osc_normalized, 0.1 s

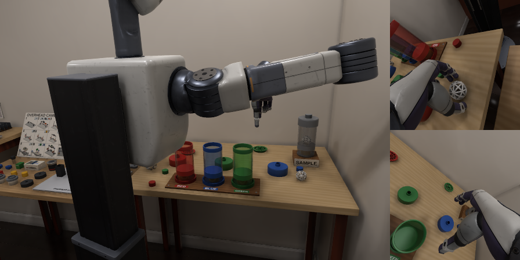R 506 -220 1094, 4 1 -100, 96 26 4, 96, tips 15 -12 123, 24 106 124, 7 107 125, -10 41 66, -22 40 60. L 415 283 846, 0 0 -100, 50 86 0, 57, tips 15 -11 125, 24 -83 126, 6 -83 125, -10 -40 66, -21 -39 60. Base. Camera -520 -517 1391, 83 47 -30, 48 -87 -5

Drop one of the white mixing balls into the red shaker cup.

[0.000, 0.000, 0.000, 0.000, 0.000, 0.000, -1.00, 0.000, 0.000, 0.000, 0.000, 0.000, 0.000, 0.000, 0.000, 0.000, 0.000, 0.000, 0.000, 0.000, 0.000, 0.000, 0.000, 0.000, 0.000, 0.000, 0.000, 0.000, -0.20, 0.000, 0.000, 0.000, 0.000, 0.000, 0.000, 0.000, 0.000, 0.000, 0.000, 0.000, 0.000, 0.000, 0.000, 0.000, 0.000, 0.000, 0.000]
